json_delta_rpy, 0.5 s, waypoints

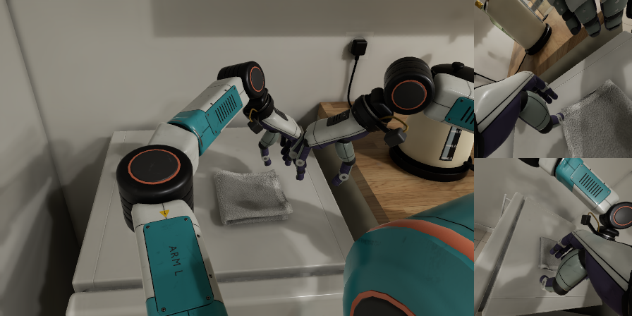R 534 0 156, 0 0 -100, 39 92 0, 50, tips 15 15 122, 21 80 123, 4 80 123, -13 80 120, -28 82 106. L 693 38 80, 7 7 -100, -15 99 6, 31, tips 15 -24 122, 21 -70 123, 4 -71 123, -13 -71 119, -28 -73 107. Camera -15 226 603, 80 -11 -58, -11 -99 3

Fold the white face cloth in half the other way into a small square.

{"right": {"position": {"x": -0.3, "y": 0.3, "z": 0.6}, "thumb": {"thumb_x": 0.0, "thumb_y": -0.2, "thumb_z": 0.0}, "index": {"index_x": 0.0, "index_y": 0.2, "index_z": 0.0}, "middle": {"middle_x": 0.0, "middle_y": 0.1, "middle_z": 0.0}, "ring": {"ring_x": 0.0, "ring_y": 0.2, "ring_z": 0.0}, "little": {"little_x": 0.0, "little_y": 0.5, "little_z": 0.2}}, "left": {"position": {"x": -48.8, "y": 79.6, "z": 59.4}, "rotation": {"roll": -2.0, "pitch": 1.2, "yaw": 12.5}, "grip": 0.53, "thumb": {"thumb_x": 0.0, "thumb_y": 9.3, "thumb_z": 0.0}, "index": {"index_x": 0.0, "index_y": -9.4, "index_z": 0.1}, "middle": {"middle_x": 0.0, "middle_y": -9.1, "middle_z": 0.0}, "ring": {"ring_x": 0.0, "ring_y": -9.3, "ring_z": 0.0}, "little": {"little_x": 0.1, "little_y": -9.6, "little_z": -1.2}}}
